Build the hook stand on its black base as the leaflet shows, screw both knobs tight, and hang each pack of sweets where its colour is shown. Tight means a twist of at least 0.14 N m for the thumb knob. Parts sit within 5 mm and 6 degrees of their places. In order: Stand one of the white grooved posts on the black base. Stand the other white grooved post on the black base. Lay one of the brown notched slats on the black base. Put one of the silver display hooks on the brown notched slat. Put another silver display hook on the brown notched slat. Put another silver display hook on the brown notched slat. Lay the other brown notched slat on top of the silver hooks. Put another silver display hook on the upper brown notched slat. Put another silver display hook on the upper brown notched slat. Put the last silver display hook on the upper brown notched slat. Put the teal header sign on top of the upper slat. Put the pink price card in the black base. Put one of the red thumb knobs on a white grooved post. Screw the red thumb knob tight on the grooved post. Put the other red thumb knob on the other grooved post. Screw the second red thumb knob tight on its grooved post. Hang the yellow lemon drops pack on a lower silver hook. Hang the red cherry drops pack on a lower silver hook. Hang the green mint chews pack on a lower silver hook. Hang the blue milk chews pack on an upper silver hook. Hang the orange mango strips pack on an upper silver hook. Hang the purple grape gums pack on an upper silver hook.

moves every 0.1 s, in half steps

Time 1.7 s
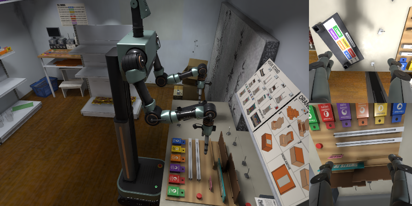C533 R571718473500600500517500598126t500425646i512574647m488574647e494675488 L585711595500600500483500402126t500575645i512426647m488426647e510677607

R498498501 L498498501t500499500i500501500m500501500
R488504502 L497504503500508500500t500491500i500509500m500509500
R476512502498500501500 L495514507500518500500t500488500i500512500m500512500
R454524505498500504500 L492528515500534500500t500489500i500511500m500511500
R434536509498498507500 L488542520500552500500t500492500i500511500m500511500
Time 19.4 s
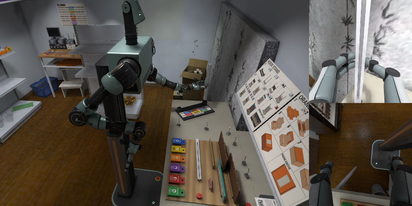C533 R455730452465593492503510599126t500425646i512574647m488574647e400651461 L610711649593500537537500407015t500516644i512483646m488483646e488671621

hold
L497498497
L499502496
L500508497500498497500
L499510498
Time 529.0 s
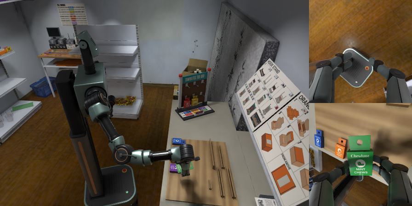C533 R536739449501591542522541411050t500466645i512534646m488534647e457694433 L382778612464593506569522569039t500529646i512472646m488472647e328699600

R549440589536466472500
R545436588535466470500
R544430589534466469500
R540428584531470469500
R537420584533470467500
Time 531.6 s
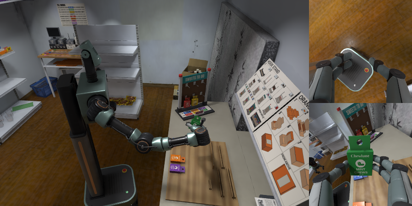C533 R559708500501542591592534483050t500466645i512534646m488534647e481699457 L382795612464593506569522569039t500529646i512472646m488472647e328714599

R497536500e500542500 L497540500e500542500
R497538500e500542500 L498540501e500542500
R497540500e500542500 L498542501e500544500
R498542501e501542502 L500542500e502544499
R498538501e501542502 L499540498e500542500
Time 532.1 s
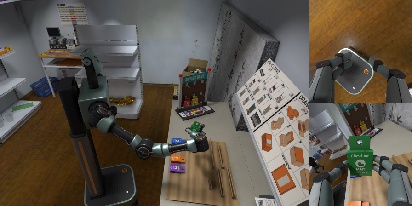C533 R559719500501542591592534483050t500466645i512534646m488534647e481711457 L382806612464593506569522569039t500529646i512472646m488472647e328725599

R498538501e501542502 L498540501e500544500
R497538500e500542500 L498540501e498542501
R497540500e500542500 L498542501e500542500
R496540501e500544500 L497542500e500544500
R497542503e500544500 L500544500e500544500
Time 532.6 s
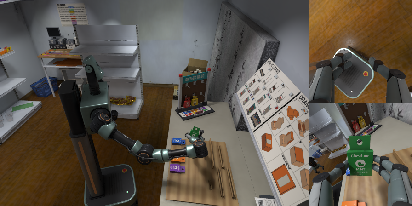C533 R559730500501542591592534483050t500466645i512534646m488534647e481722457 L382817612464593506569522569039t500529646i512472646m488472647e328737599

R498540501e501542502 L500542500e500542500
R498538501e501540502 L498540501e500542500
R497534500e500540500 L497536500e498540501
R497530500e502540499 L497532500e497540503
R497518500e503528500 L498520501e498530504
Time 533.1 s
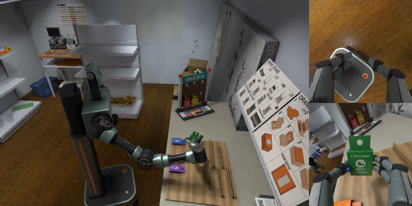C533 R559740500501542591592534483050t500466645i512534646m488534647e481733457 L382827612464593506569522569039t500529646i512472646m488472647e328748599

R498506501e501512502 L498510501e500516503
hold
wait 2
L500500500
hold
B503502500
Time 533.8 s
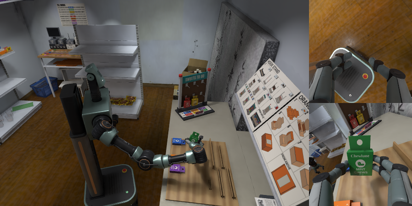C533 R559741500501542591592534483050t500466645i512534646m488534647e482735457 L382828612464593506569522569039t500529646i512472646m488472647e328749600

B510506500
B519512500
B528517500
B536522501
B543527501
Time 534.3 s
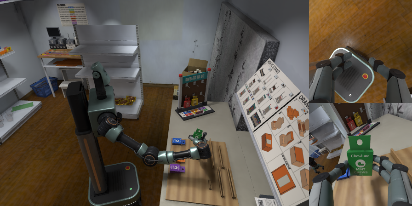C533 R568740509501541591593534483050t500466645i512534646m488534647e491735466 L391828621464593506569522569039t500529646i512472646m488472647e337750609

B549531500
B552533500
B556535501
B558536501
B559537501
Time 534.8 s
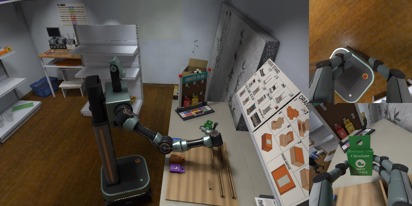C533 R592741533501541591593534484050t500466645i512534646m488534647e515735490 L415828645464593506568522570039t500529646i512472646m488472647e360750632

B559537500
B556535500
B553533501
B548530501
B544527500
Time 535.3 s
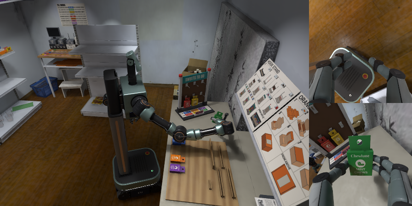C533 R617741558500542591593534484050t500466645i512534646m488534647e539735514 L439828669464593506568522570039t500529646i512472646m488472647e384749656

B538523500
B530519501
B521514501
B512508500
hold
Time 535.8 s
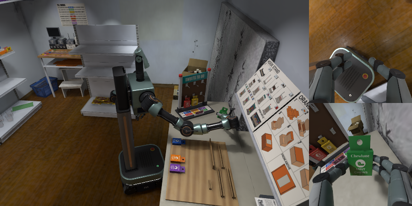C533 R629741571500542591593534484050t500466645i512534646m488534647e551735526 L451828681464593506568522570039t500529646i512472646m488472647e396749669

hold
hold
hold
hold
hold
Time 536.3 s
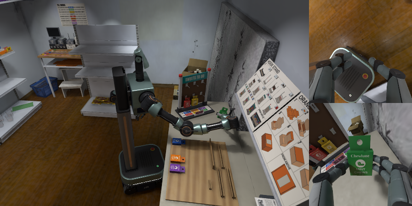C533 R629741570500542591593534484050t500466645i512534646m488534647e551735527 L451828681464593506568522570039t500529646i512472646m488472647e397749668

hold
R494502515503494497500
R492506533506488495500
R485512557511482491500
R481516576518476487500
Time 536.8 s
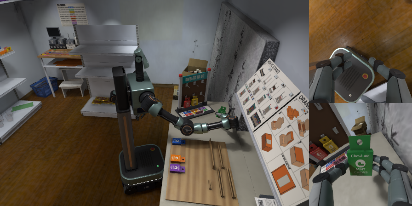C533 R627742577495538593595531493050t500466645i512534646m488534647e553736531 L451828681464593506568522570039t500529646i512472646m488472647e397750668

R471520593521470485500
R466516602524466482500
R460514607526466481500
R456512606527468482500
R454508597525470484500
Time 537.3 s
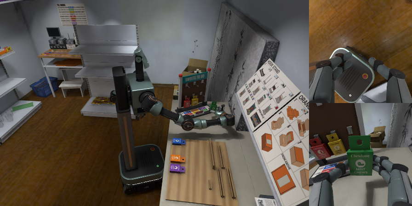C533 R618747604471519594595514526050t500466645i512534646m488534647e555737548 L451828681464593506568522570039t500529646i512472646m488472647e397749668

R456504587525474487500
R463500568519482489500
R472498547514488491500
R482498525509492495500
R492498509
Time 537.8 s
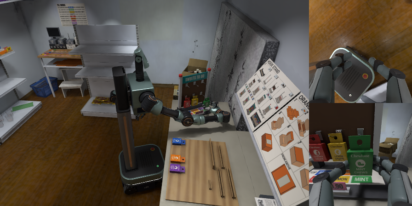C533 R609747620457507590590500543050t500466645i512534646m488534647e555737558 L451828681464593506568522570039t500529646i512472646m488472647e397749668

hold
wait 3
R497498497
hold
hold
hold
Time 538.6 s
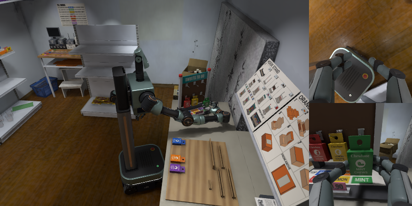C533 R609747620457507590590500543050t500466645i512534646m488534647e555737558 L451828681464593506568522570039t500529646i512472646m488472647e397749669

R492488509499500498500
R487480516497502497500
R486480520496504495500
R487486522
R490492519
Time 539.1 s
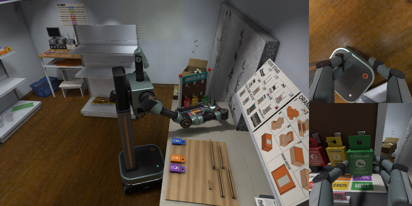C533 R607744624459510591591499541050t500466645i512534646m488534647e552742560 L451828681464593506568522570039t500529646i512472646m488472647e397749669

R492496515
R490500516
R490502519
R488500523
R488500526
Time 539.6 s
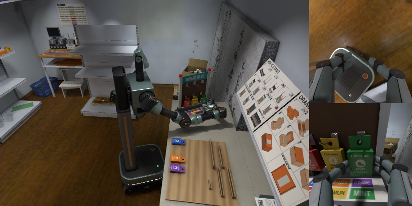C533 R605744629459510591591499541050t500466645i512534646m488534647e551744562 L451828681464593506568522570039t500529646i512472646m488472647e397749669

R488502523
R491504518
R495502510
hold
hold
Rt500513498i500490499m500489498
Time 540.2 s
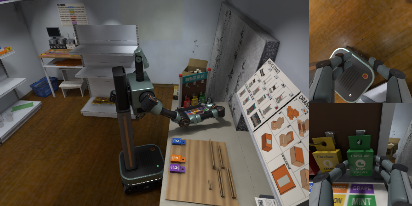C533 R603745633459510591591499541050t500466645i512534646m488534647e549745565 L451828681464593506568522570039t500529646i512472646m488472647e397749669

Rt500504499i500496499m500496499
Rt500499500i500501500m500501500
Rt500498500i500502500m500502500
Rt500497500i500503500m500503500
Ri500503500m500503500
hold
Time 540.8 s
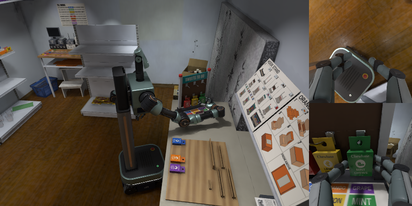C533 R603745633459510591591499541057t500463645i512537646m488537647e549745565 L451828681464593506568522570039t500529646i512472646m488472647e397749669

Rt500498500i500501500
hold
hold
hold
R497496500
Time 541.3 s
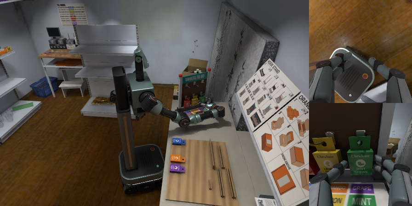C533 R603745633459510591591499541060t500461645i512538646m488538647e549745565 L451828681464593506568522570039t500529646i512472646m488472647e397749669

R497496497
R502496487
R509496474
R518494459
R521492451
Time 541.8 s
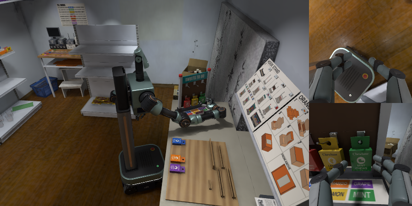C533 R605745628459510591591499541060t500461645i512538646m488538647e551743562 L451828681464593506568522570039t500529646i512472646m488472647e397749669

R520492452
R515494461
R509494477
R504496489
hold
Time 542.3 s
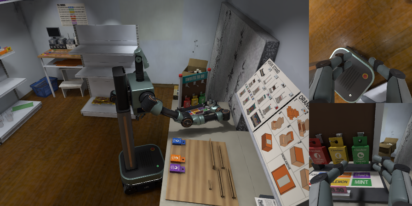C533 R609744620459510591591499541060t500461645i512538646m488538647e554739558 L451828681464593506568522570039t500529646i512472646m488472647e397749669

hold
hold
R503492485499502498500t500498500i500502500m500502500
R508486469497504500500
R513478447494508500500i500502500m500502500
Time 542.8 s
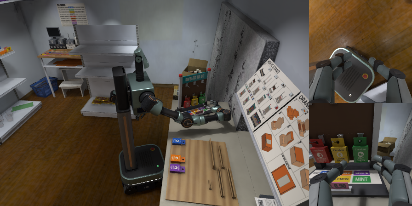C533 R611742616461511591592499539063t500459645i512539646m488539647e554739556 L451828681464593506568522570039t500529646i512472646m488472647e397749669

R516468429492512499500
R515462409490516501500
R509460399488518502500
R498460395484518503500
R483460396481518506500
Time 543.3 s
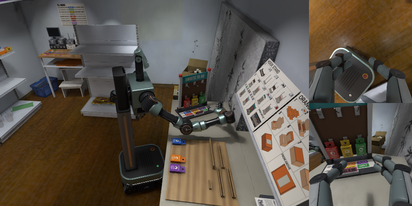C533 R613733590475522594597504524064t500459645i512540646m488540647e552740538 L451828681464593506568522570039t500529646i512472646m488472647e397749669

R464464399478518511500
R447472406472518516500
R424484423467518523500
R408500447466516528500
R396514473467516533500
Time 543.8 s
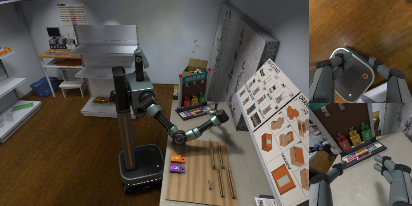C533 R595730570485545588596527503064t500459645i512540646m488540647e538742511 L451828681464593506568522570039t500529646i512472646m488472647e397750669

R393524494469514534500
R391530514473514536500
R399532526480516535500
R408528533487516534500
R423522536492516531500
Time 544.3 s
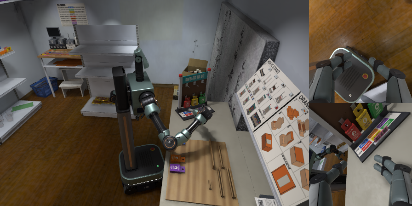C533 R569738575481556580582554482064t500459645i512540646m488540647e519738492 L451828681464593506568522570039t500529646i512472646m488472647e397750669

R448512531497514521500
R467508523499510514500
R483502511501506507500
hold
R498498501
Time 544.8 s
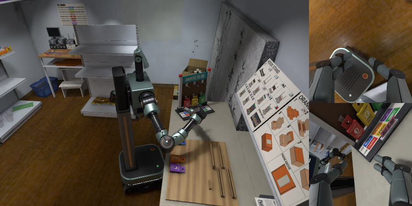C533 R563739579481555581575561476064t500459645i512540646m488540647e514733487 L451828681464593506568522570039t500529646i512472646m488472647e397750669

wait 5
R500500503
hold
hold
hold
R498496501 L498498501
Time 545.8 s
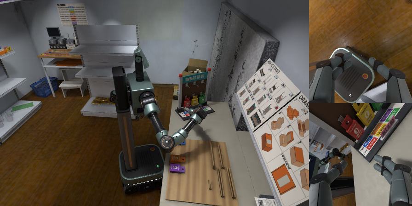C533 R563739579481555581576561476064t500459645i512540646m488540647e514734488 L451828681464593506568522570039t500529646i512472646m488472647e397750668

R498492501e501496502 L498492501e500494500
R498484501e501488502 L500486500e502486499
R499476498e500478500 L500478500e502478499
R499470498e500470500 L500472500e502470499
R498464501500500500500e498466501 L498464501e500464500
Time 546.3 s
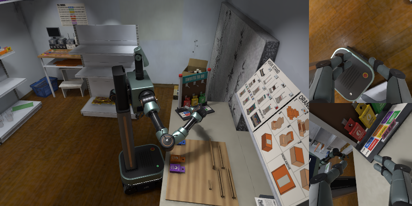C533 R563735579481555581576561476064t500459645i512540646m488540647e515730488 L451823681464593506568522570039t500529646i512472646m488472647e397745669

R498456501e501460502 L498456501e500458500
R498450501e503456500 L498450501e498456501
R498446501e503454500 L500448500e498456504
R498450501e503456500 L500452500e500456503
R498456501e500458500 L498458501e500458500
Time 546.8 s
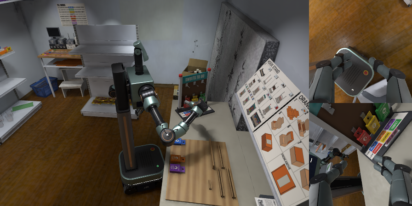C533 R563722579481555581575561476064t500459645i512540646m488540647e515719488 L451811681464593506568522570039t500529646i512472646m488472647e396734669

R498458501e500458500 L498460501e500458500
R498458501e500460500 L498460501e500458500
R498458501e500458500 L500458500e500458500
R498454501e500456500 L500454500e500456500
R498454501e500456500 L498454501e500456500
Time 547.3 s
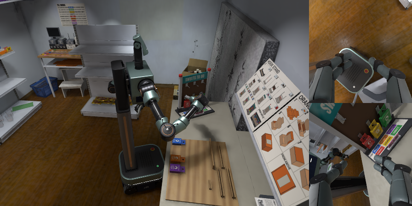C533 R563711579481555581575561476064t500459645i512540646m488540647e515707488 L451799681464593506568522570039t500529646i512472646m488472647e396723669

R500456500e500458500 L498458501e500456500
R498456501e500458500 L498458501e500458500
R498458501e500458500 L500458500e500458500
R498454501e500456500 L500456500e500456500
R498454501e500456500 L498456501e500456497
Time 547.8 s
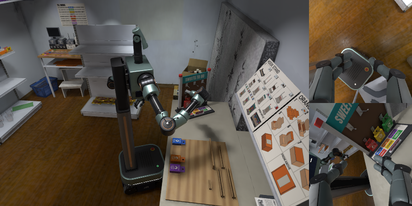C533 R563699579481555581575561476064t500459645i512540646m488540647e515696488 L451788681464593506568522570039t500529646i512472646m488472647e396711669

R498456501e500458500 L498456501e500458500
R498456501e500458500 L498456501e500458500
R498456501e500456500 L498458501e500456500
R498456501e500456500 L497458500e499458498
R498456501e500458500 L500456500e499458498
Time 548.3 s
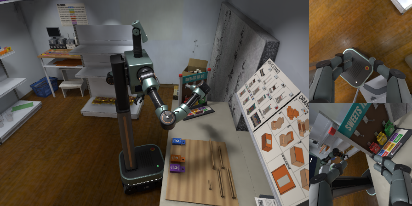C533 R563688579481555581575561476064t500459645i512540646m488540647e515684488 L451776681464593506568522570039t500529646i512472646m488472647e396699669

R498456501e500458500 L500456500e500458500
R498458501e500458500 L498460501e500458500
R498456501e500456500 L498458501e500458500
R498456501e500458500 L498458501e500458500
R498454501e500456500 L500454500e500456500
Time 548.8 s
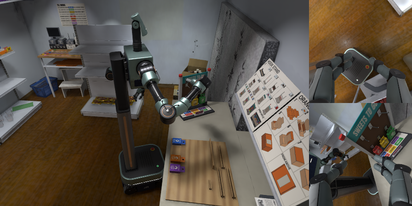C533 R563677579481555581575561476064t500459645i512540646m488540647e515673488 L451765681464593506568522570039t500529646i512472646m488472647e396688669

R498458501e500458500 L498458501e500458500
R498456501e500458500 L498458501e500458500
R498456501e500458500 L498456501e500458500
R498456501e500456500 L498456501e500456500
R497456500e500456500 L498458501e500456500
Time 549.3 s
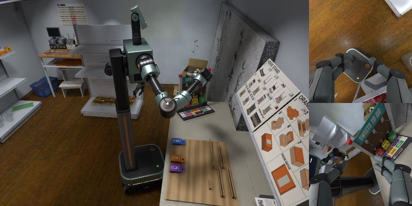C533 R563665579481555581576561476064t500459645i512540646m488540647e515661488 L451753681464593506568522570039t500529646i512472646m488472647e396677669

R498454501e500456500 L498458501e500458500
R498454501e500456500 L500456500e500458500
R498460501e500460500 L500460500e500460497
R498466501e497462500 L498466501e502462496
R498472501e496466501 L498472501e502464496
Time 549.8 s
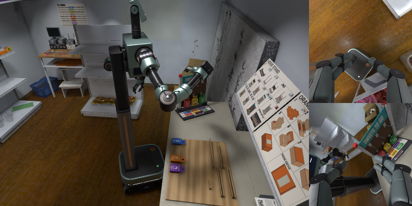C533 R563655579481555581576561476064t500459645i512540646m488540647e515650488 L451743681464593506568522570039t500529646i512472646m488472647e397665669

R498480501e498478501 L498480501e503476497
R498486501e500488500 L498488501e502486499
hold
hold
R502514499497504503500
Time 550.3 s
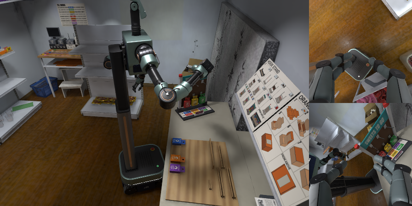C533 R563652579481555581575561476064t500459645i512540646m488540647e514647488 L451740681464593506568522570039t500529646i512472646m488472647e397662669

R505532493492510506500
R510558487485516510500
R513576481479522512500
R513594476476528515500
R510604468473530518500
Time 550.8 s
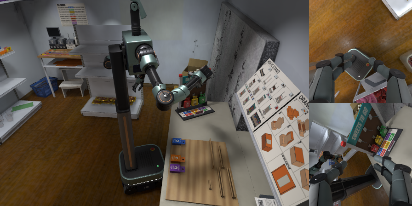C533 R566669575488564575564563456064t500459645i512540646m488540647e510650488 L451740681464593506568522570039t500529646i512472646m488472647e397662669

R503610463470530517500
R498608460472530516500
R491604458470530515500
R484604453469528516500
R479602450470528515500
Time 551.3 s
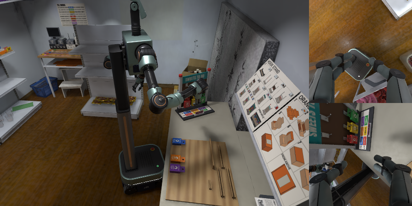C533 R566699563494581559538556426064t500459645i512540646m488540647e501656489 L451740681464593506568522570039t500529646i512472646m488472647e397662669

R475598448469528513500 L500498500
R468596443468526511500
R462590443469526513500
R456588438468526511500
R450584438468526511500
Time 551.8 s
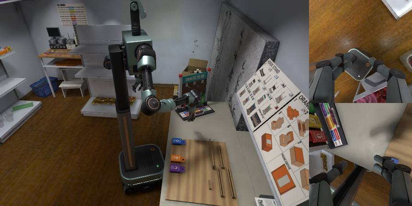C533 R557725548496593536511536407064t500459645i512540646m488540647e490660490 L451740681464593506568522570039t500529646i512472646m488472647e397662668

R445578434467524510500
R442572434468522509500
R439564434468520509500
R443554441471518506500
R453540453477514504500
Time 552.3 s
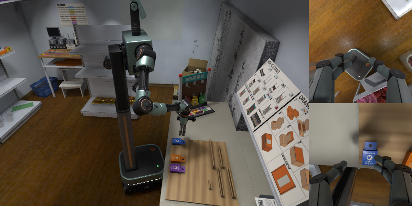C533 R542744530492599510490509401064t500459645i512540646m488540647e478661491 L451740681464593506568522570039t500529646i512472646m488472647e397662668

R465528464483510504500
R482514481488504502500
R492504494
hold
hold
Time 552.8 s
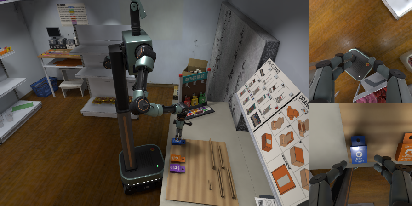C533 R536748524491600501486500401064t500459645i512540646m488540647e475661492 L451740681464593506568522570039t500529646i512472646m488472647e397662668

hold
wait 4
R501512504
R500526506
R497538505
R495544507
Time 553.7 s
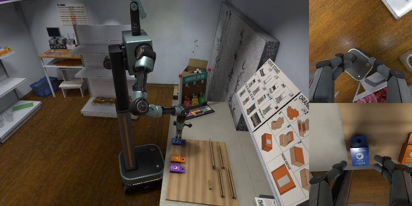C533 R536753525491600501486500401064t500459645i512540646m488540647e473666497 L451740681464593506568522570039t500529646i512472646m488472647e397662668

R497544505
R495540504
R497534503
R497528500
R498516501
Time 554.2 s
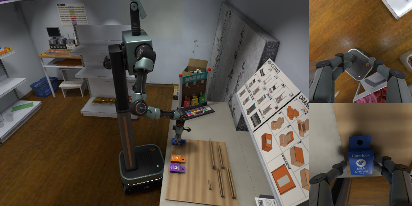C533 R535763526491600501486500401064t500459645i512540646m488540647e471673505 L451740681464593506568522570039t500529646i512472646m488472647e397662668

R500504500
hold
hold
Rt500504500i500496500m500496500
Rt500505500i500495500m500495500
Rt500505500i500495500m500495500
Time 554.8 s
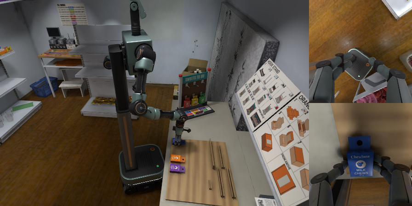C533 R535764526491600501486500401057t500463645i512536646m488537647e471673505 L451740681464593506568522570039t500529646i512472646m488472647e397662668

Rt500505500i500495500m500495500
Rt500505500i500495500m500495500
Rt500502500i500498500m500498500
Rt500509498i500494499m500494499
Rt500515497i500489498m500489498
Rt500517496i500487498m500487498
Rt500517496i500486497m500486497
R500496503t500517496
R500484503
